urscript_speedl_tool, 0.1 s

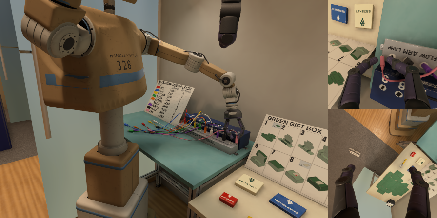R 80 -20 269, 0 100 0, 27 0 96, 126, tips 0 -74 146, 0 74 147. L 390 425 928, 13 94 -30, -78 29 56, 20, tips 0 18 146, 0 -18 147. Base. Camera 1352, 1 29 96, 100 -3 0

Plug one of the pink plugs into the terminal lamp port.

speedl(in_tool([0.000, 0.000, 0.000, 0.00, 0.00, 0.00]), a=5) # right
rq_move(0) # right
set_thumb([0.000, 0.000, 0.000]) # right
set_index([0.000, 0.000, 0.000]) # right
speedl(in_tool([-0.024, 0.000, 0.021, 0.20, -0.05, 0.28]), a=5) # left
rq_move(212) # left
set_thumb([0.000, 0.000, 0.000]) # left
set_index([0.000, 0.000, 0.000]) # left
set_base([0.000, 0.000, 0.00])
